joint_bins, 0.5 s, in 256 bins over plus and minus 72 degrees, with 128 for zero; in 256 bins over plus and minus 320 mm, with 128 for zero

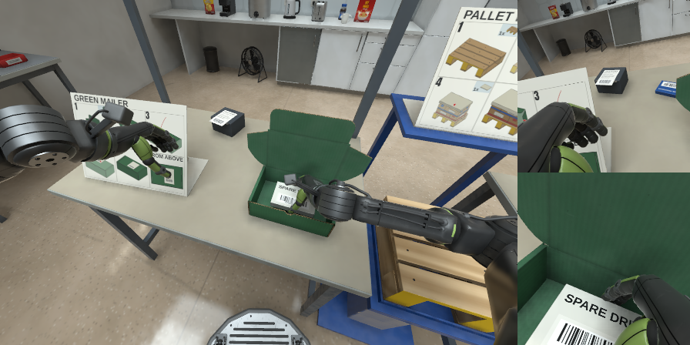R joints 58 47 -79 125 22 -77 105, 464 -110 48, 16 34 -93, 95 -31 5, 84, tips 16 -3 124, 23 96 126, 6 96 126, -11 43 56, -22 42 51. L joints 101 77 -88 133 67 -61 77, 439 220 236, 15 -37 -92, -99 -13 -11, 70, tips 15 -4 124, 21 -89 125, 3 -89 126, -12 -90 121, -27 -88 109. Torso joints 381. Base. Head 1 47. Camera 102 2 549, 68 1 -73, 1 -100 0

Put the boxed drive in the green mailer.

122 126 126 123 120 132 129 185 128 128 128 128 128 128 128 128 128 128 128 128 128 128 128 128 128 128 128 128 128 128 186 128 128 128 128 128 128 128 128 128 128 128 128 128 128 128 128 128 128 128 128 128
